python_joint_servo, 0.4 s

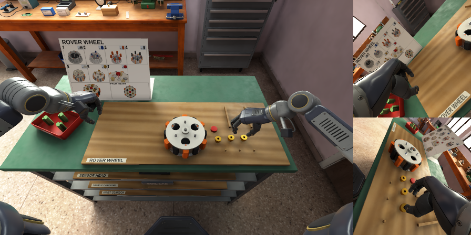R joints 71 69 -93 85 101 -64 -59, 472 -271 73, 0 1 -100, 40 92 1, 36, tips 15 21 125, 24 72 126, 6 72 126, -10 40 66, -22 39 60. L joints 79 82 -90 109 72 -57 17, 474 296 174, 0 0 -100, -96 26 0, 17, tips 15 -25 124, 15 -69 126, 6 -43 74, -10 -40 66, -21 -39 59. Torso joints 604. Base. Head 0 52. Camera 108 0 638, 61 0 -79, 0 -100 0
right.servo_j([1.232, 1.198, -1.615, 1.479, 1.758, -1.114, -1.038])
right.gripper.move(0.036)
right.move_thumb(0.015, 0.021, 0.125)
right.move_index(0.024, 0.072, 0.126)
right.move_middle(0.006, 0.072, 0.126)
right.move_ring(-0.010, 0.040, 0.066)
right.move_little(-0.022, 0.039, 0.060)
left.servo_j([1.384, 1.435, -1.563, 1.907, 1.261, -0.997, 0.301])
left.gripper.move(0.017)
left.move_thumb(0.015, -0.025, 0.124)
left.move_index(0.015, -0.069, 0.126)
left.move_middle(0.006, -0.043, 0.074)
left.move_ring(-0.010, -0.040, 0.066)
left.move_little(-0.021, -0.039, 0.059)
torso.move(0.604)
base.move(0.000, 0.000, 0.000)
head.move(0.002, 0.907)

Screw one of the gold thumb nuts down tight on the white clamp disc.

right.servo_j([1.260, 1.184, -1.615, 1.437, 1.759, -1.126, -1.089])
right.move_little(-0.021, 0.039, 0.060)
left.servo_j([1.384, 1.435, -1.564, 1.907, 1.260, -0.996, 0.302])
left.move_thumb(0.014, -0.025, 0.124)
left.move_middle(0.006, -0.043, 0.075)
left.move_ring(-0.010, -0.041, 0.066)
left.move_little(-0.021, -0.039, 0.060)
head.move(0.003, 0.907)
